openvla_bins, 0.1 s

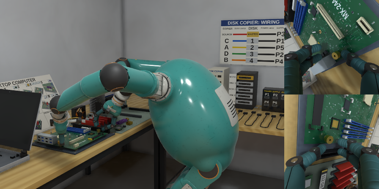R -203 155 1578, -55 78 29, -81 -59 6, 23, tips 0 -20 146, 12 20 147, -12 20 147. L -348 187 1404, -14 63 76, 17 77 -61, 39, tips 0 28 145, 12 -28 146, -12 -28 146. Base. Camera 500, -1 -98 -19

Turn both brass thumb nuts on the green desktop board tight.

123 129 126 128 128 128 48 128 127 128 128 128 128 128 128 128 124 128 131 128 128 128 81 128 128 128 128 128 128 128 128 128 128 128 128
